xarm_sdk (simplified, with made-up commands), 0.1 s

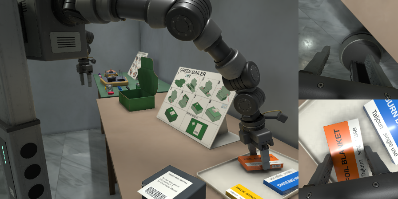R 342 -788 810, 19 -17 -97, -66 -75 0, 61. L 373 248 932, 1 0 -100, 0 -100 0, 70. Base. Camera -381 -977 1200, 71 66 -26, 67 -74 -2
right.set_servo_cartesian([342.4, -788.4, 810.5, 179.9, -14.9, -41.2])
right.set_gripper_position(473)
left.set_servo_cartesian([372.6, 247.9, 932.4, -180.0, -0.5, -0.1])
left.set_gripper_position(538)
base.move(0.0, 0.0, 0.0)

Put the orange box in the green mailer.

right.set_servo_cartesian([341.9, -787.9, 852.2, 179.8, -14.9, -41.2])
right.set_gripper_position(465)
left.set_servo_cartesian([372.2, 248.5, 932.5, -180.0, -0.5, -0.1])
